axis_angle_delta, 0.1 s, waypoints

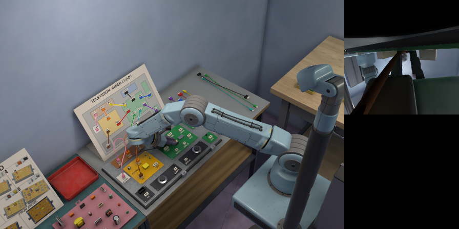R 564 158 45, -40 -71 -58, 89 -44 -8, 15. Base. Camera -267 877 1343, 53 -46 -71, -71 -70 -7

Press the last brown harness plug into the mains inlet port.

position: -0.6 1.2 1.7; rotation: 0.57 -0.79 -0.21 0.7; gripper: 0.0
